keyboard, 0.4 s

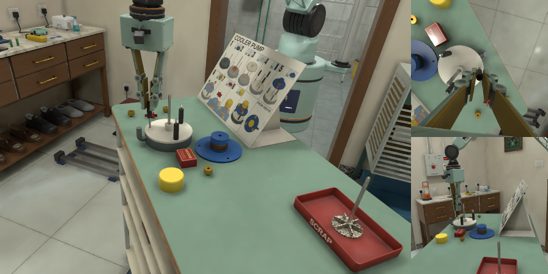R -139 371 823, 0 100 0, -97 0 25, 14. Camera 499, 4 50 86, 100 -8 0

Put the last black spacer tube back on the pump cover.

> f32 z15
